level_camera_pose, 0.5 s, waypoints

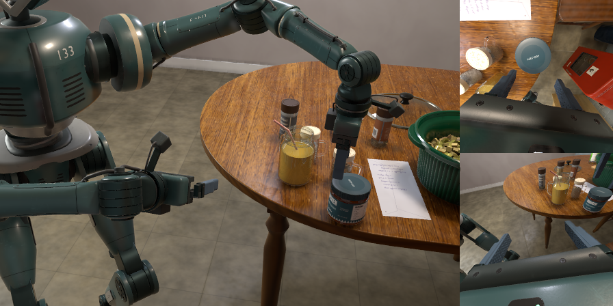R -72 521 735, 38 43 82, 92 -13 -36, 110. L 249 532 828, -1 100 0, -34 0 -94, 79. Camera 674, 1 53 85, 100 -3 0
R482630434538543582592487464110 L562633457499600500466500406079

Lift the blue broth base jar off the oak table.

L568636458500600499475499403110
